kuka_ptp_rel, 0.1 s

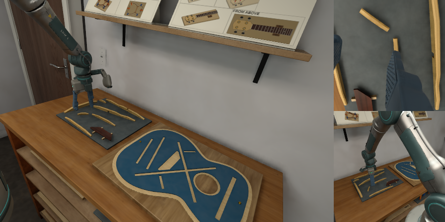R joints -6 37 104 -5 34 121, 595 50 85, 9 -4 -99, 93 -35 10, 62. Torso joints 273. Base. Camera 73 -671 548, 79 39 -47, 51 -85 14

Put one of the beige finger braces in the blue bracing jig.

PTP_REL {A1 -0.85, A2 0.59, A3 -0.34, A4 -1.06, A5 -0.39, A6 5.22}
